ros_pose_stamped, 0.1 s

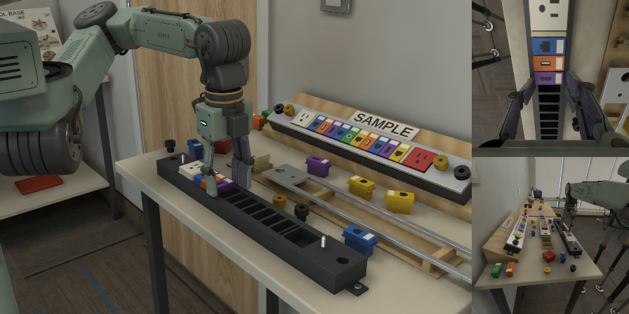R 503 -100 49, 0 0 -100, 100 0 0, 53. Base. Camera 51 -738 438, 55 73 -40, 80 -61 -2
pose: {position: {x: 0.5033, y: -0.1000, z: 0.0489}, orientation: {x: -0.707, y: -0.707, z: -0.002, w: 0.002}}
gripper: {position: 0.0532}
base: {forward: 0.0000, left: 0.0000, turn_left: 0.000}

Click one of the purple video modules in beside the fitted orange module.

pose: {position: {x: 0.5027, y: -0.0993, z: 0.0539}, orientation: {x: -0.707, y: -0.707, z: -0.002, w: 0.001}}
gripper: {position: 0.0530}
base: {forward: -0.0001, left: 0.0000, turn_left: 0.000}
